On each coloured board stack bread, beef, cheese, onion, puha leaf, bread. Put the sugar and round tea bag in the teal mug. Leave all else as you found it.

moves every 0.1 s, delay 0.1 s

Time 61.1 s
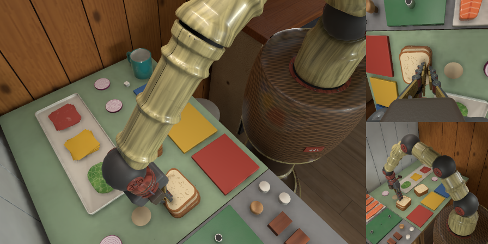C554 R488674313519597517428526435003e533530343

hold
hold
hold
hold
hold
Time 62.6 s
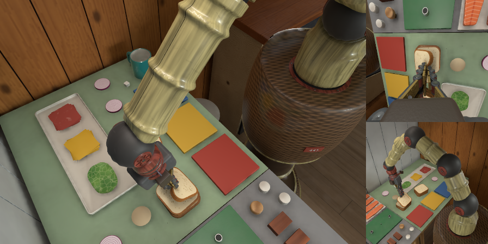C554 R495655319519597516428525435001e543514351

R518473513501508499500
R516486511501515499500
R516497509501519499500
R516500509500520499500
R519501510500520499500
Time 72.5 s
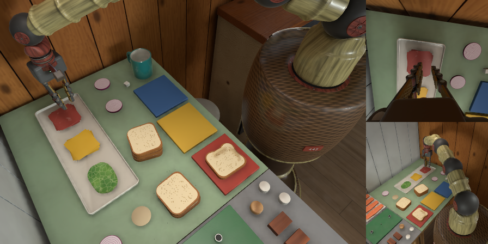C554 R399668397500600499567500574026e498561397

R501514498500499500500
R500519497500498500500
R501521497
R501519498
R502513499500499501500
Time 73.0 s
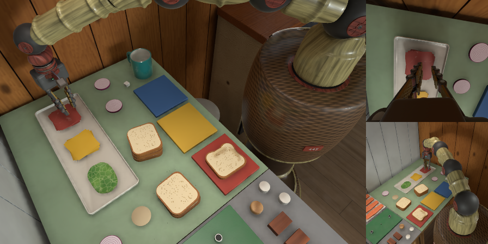C554 R399677395500600500566500575026e497569396

R503508500
R502502501
R502501501
hold
hold
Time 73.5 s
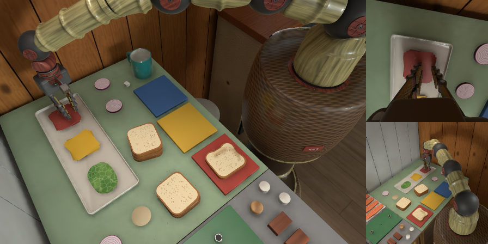C554 R399680395500600499565501576026e497570396

R502501500500500500490
R502502500500500500490
R502502500500500500490
hold
R502502501500501500490
R502502501500501500491
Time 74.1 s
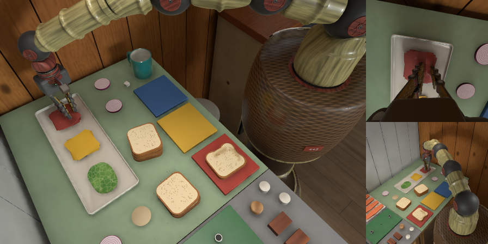C554 R399680395500600499566501576015e496570396

R503502501500500500492
R503501501501500500494
hold
R503500501500500500500
hold
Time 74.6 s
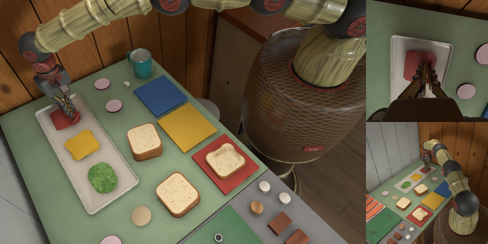C554 R398680395499600500566500575004e497570396

hold
hold
R502496500
R502491499
R500480497
R498469496
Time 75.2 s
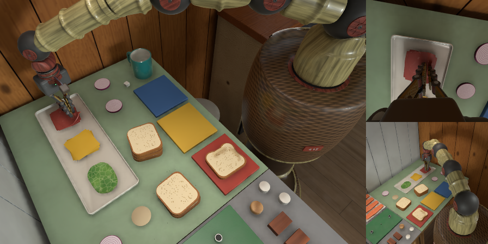C554 R399678395500600500566501575004e497568396

R497459495
R499453495
R502447495500499500500
R507445497501498499500
R511443497501497499500
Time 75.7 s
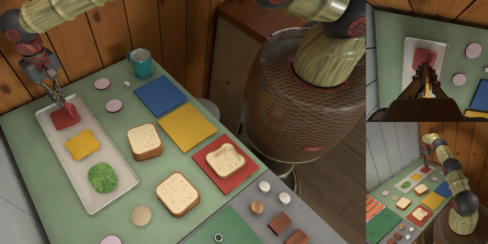C554 R397657392499600500565501576004e500554394

R515443497501497500500
R524449494502494500500
R535457492503491499500
R545471488505487499500
R551483486506485499500
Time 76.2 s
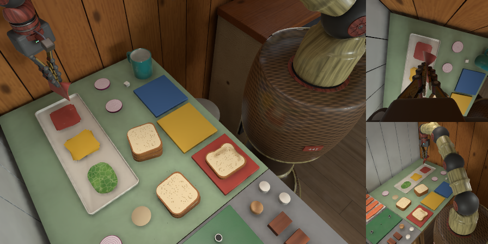C554 R409633389499600503557498582003e512528391

R556494485506483499500
R557497485506483499500
R557499486506483499500
R557499485506484499500
R557499485506484499500
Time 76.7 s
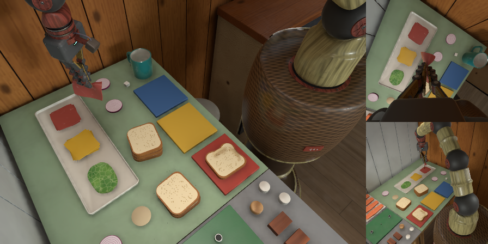C554 R439630381496599515528487595003e532507385

R557498486506484499500
R557498486506484498500
R556498486506484498500
R556499485506484499500
R556499485505484499500
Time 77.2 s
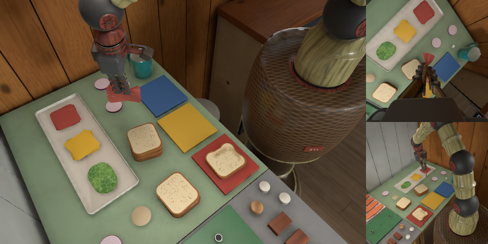C554 R465630374492597523503477597003e551495380

R557498485505484499500
R557499486506484499500
R556502486506483499500
R556506486506483498500
R554513486505484499500
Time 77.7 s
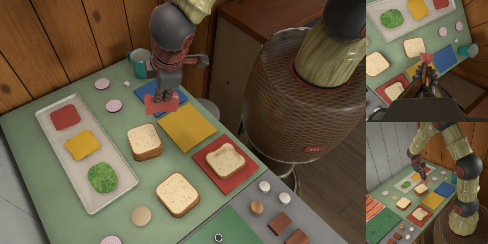C554 R493631367484594529475468591003e570488378

R551520487505485499500
R547529488504487499500
R543535489504489499500
R538539490503490499500
R533539492503491499500
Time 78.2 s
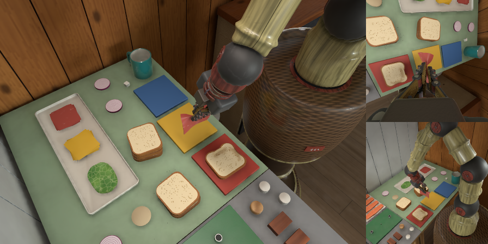C554 R517645360477592533454460579003e574492370

R527534494502493499500
R522527495501494499500
R515518497500496499500
R509511499500498500500
R504504500
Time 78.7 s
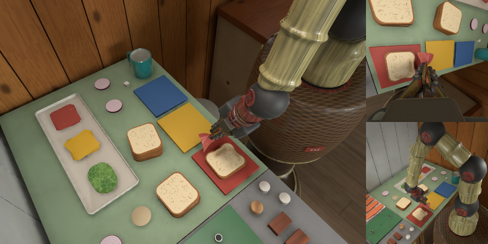C554 R528659357474591534445457572003e573500362

hold
hold
hold
hold
hold
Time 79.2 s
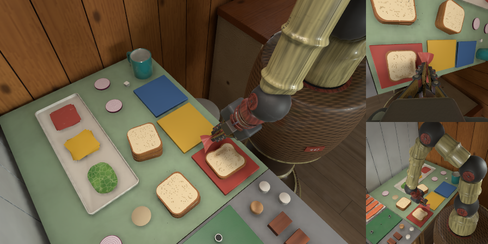C554 R528660357474591534445458572003e573500362

R501499502
hold
hold
R500498501
hold
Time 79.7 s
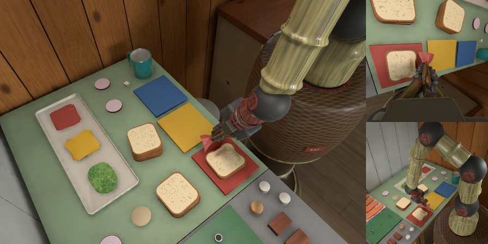C554 R528660357474591534445458572003e573500362

hold
hold
hold
R501499501
R500502501
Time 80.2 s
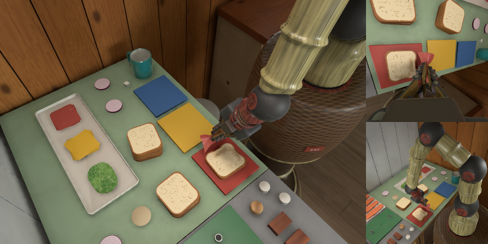C554 R528660357474591534445458572003e573500362

R500506499
R503508494
R508508488
R512507484
R515507482
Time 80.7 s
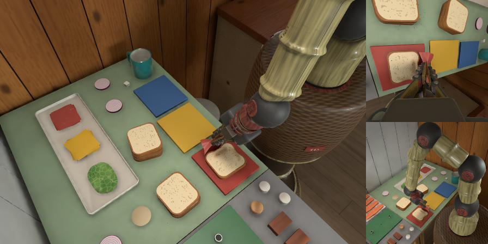C554 R530664354474590534445457572003e572504357

R516509482
R514512483
R511516487
R509518490
R507514493499500499500
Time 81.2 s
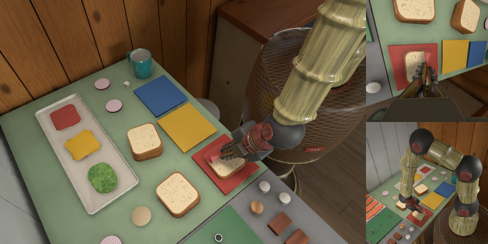C554 R536671346474590534446457572003e573510348

R504509496499500499526
R503501497
R505498497
R505496496
R505497497
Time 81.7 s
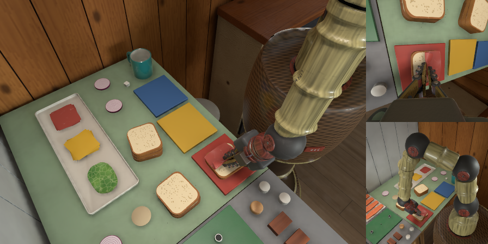C554 R538674343475591534445458572005e574511346

R503498497
R503499497
hold
hold
hold
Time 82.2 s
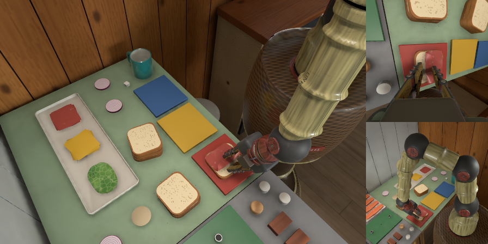C554 R539674341475591534445458572029e574512345

hold
R503496498
R506494494
R510488490
R511482488
R505475490
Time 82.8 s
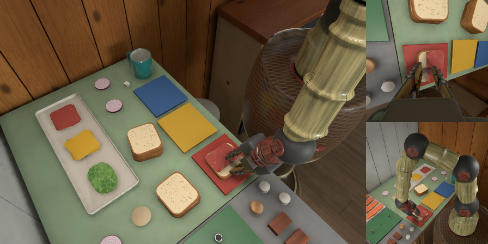C554 R542671338474591533445458572029e578509345

R496473496499500500506
R478481504498500498500
R463492510497499497500
R450500513497498497500
R446501514497498497500
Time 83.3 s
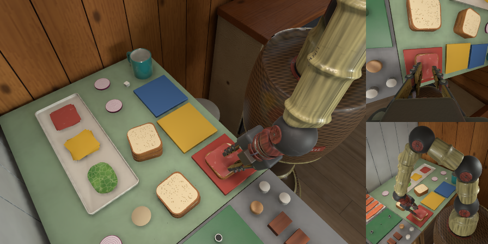C554 R533663338477592530443462573031e572504352

R445501514496498497500
R445500514496498498500
R445500515496497498500
R445500515496497498500
R445500515496498498500
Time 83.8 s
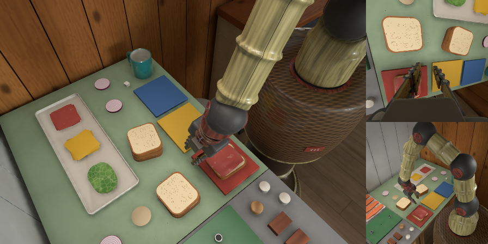C554 R505664345482596523438471573036e555506359

R445500515497498498500
R445500514497498497500
R446500514496498497500
R445500515496498498500
R446500515496498498500
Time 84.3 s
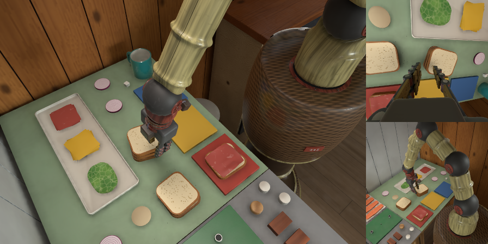C554 R477665351488598516435480573036e538511366

R446500515496498498500
R446500514496497498500
R446500515496497498500
R446500515496498497500
R446500515496498497500
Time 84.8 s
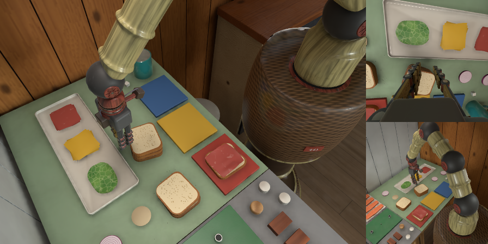C554 R449666358493599509431489571036e522523373

R447500514496498498500
R449500514496498498500
R452499513496498498500
R460499511497499499500
R469499509498499499500
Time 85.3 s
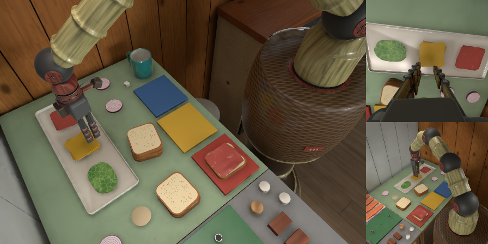C554 R422667364499600502428498569035e508540379

R481499506
R488498504499499500500
R495498502
hold
R501499501
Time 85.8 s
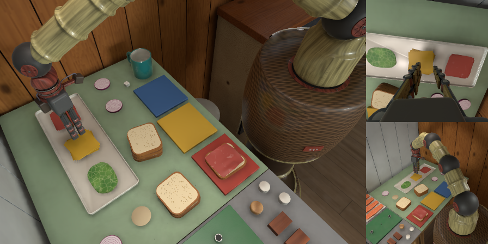C554 R414667366500600500427500568035e505546381

hold
hold
R501502501
R501506500
R500514500500501500500
R499519499
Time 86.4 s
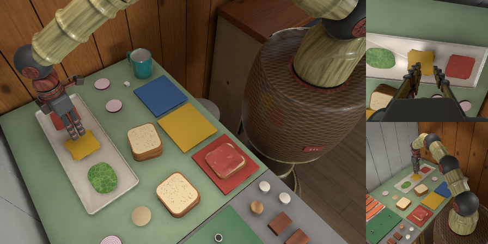C554 R413671366500600500428500569036e504549380

R500521499
R501519500
R501512501499501501500
R502508501
R501502501
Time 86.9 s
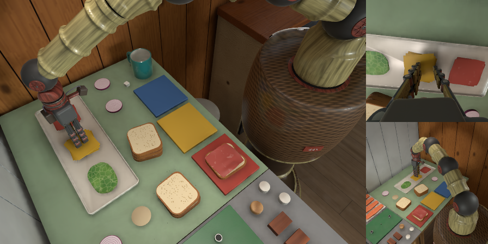C554 R413679366500600499428500570036e502554380

Re494507498
hold
hold
hold
R501502501500500500490
R501503501500500500490
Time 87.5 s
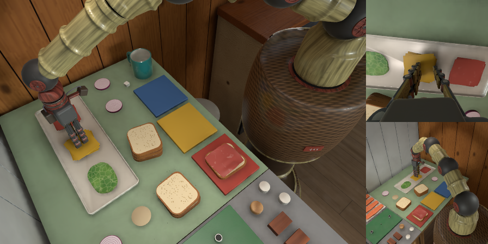C554 R413679366500600499428500570036e502555380

R502503501500500500490
hold
R501502501501500501490
R501502502501500501490
R502502502500500501490
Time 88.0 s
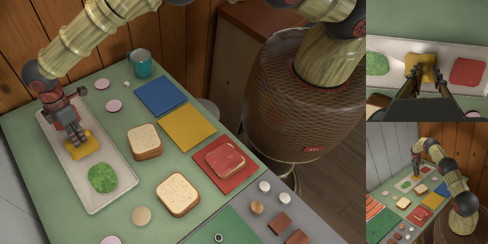C554 R413679365500600500428500570027e502555380

R502502502500500500490
hold
R502502502500500500490
R502502501500500501491
R502501501500500500493
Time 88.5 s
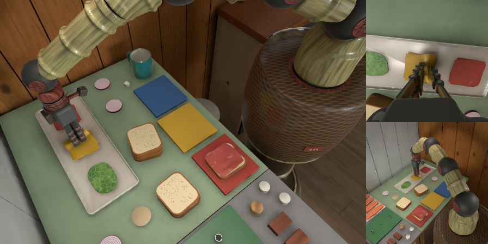C554 R413680366500600499429501570011e502555380

hold
R502501502500500500495
hold
R502500502
hold
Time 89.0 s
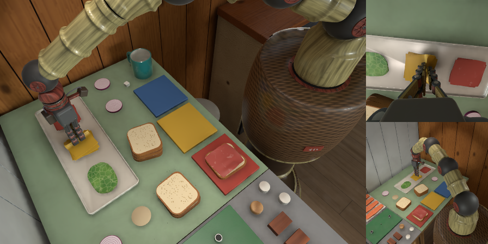C554 R413680365500600499429500570004e502555380

hold
R503496501
R504490500
R505479498
R506469496
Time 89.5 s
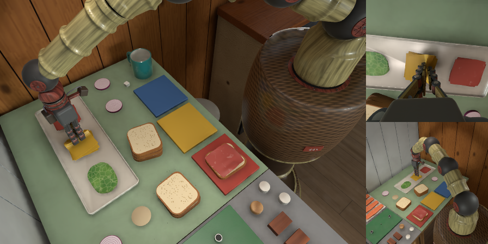C554 R413678365500600499428500570003e503552380

R508458495
R512453496501500500500
R520450497502500501500
R530454499502501501500
R543469499503502502500
